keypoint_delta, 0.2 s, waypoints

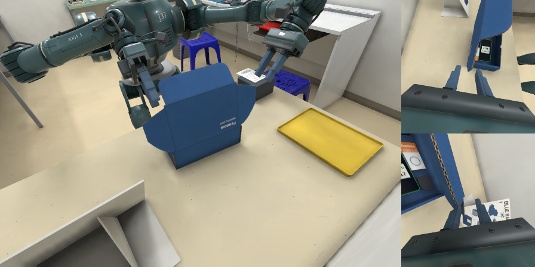R -132 277 429, 39 65 -65, 28 -76 -59, 34. L 163 289 547, -53 76 -36, -45 11 89, 34. Base. Camera 518, -4 68 73, 100 7 0

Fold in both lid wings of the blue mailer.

R454488453517519557519535542 L500500500 B500500500
